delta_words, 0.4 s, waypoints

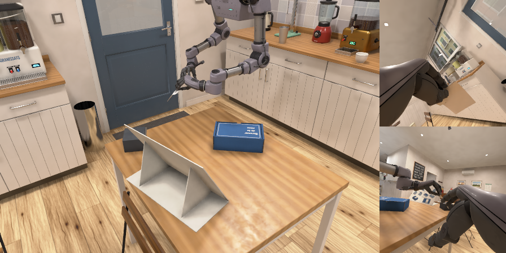R -10 661 1724, 16 62 -77, -50 -62 -61, 85, tips 15 -3 124, 25 97 125, 5 98 125, -15 98 122, -38 96 106. L -88 618 1488, -79 57 22, 55 82 -16, 0, tips 15 -40 123, 21 -51 125, 5 -52 125, -11 -46 121, -28 -48 110. Base. Camera 810, -2 51 86, 100 4 0

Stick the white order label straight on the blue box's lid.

R right 0 close 1t499501500i500499500m500500500r500500500l500500500 L right 18 up 90 near 125 tipnear 1 ccw 24t501492497i500505498m500504498r500499500l500500500 B500500500
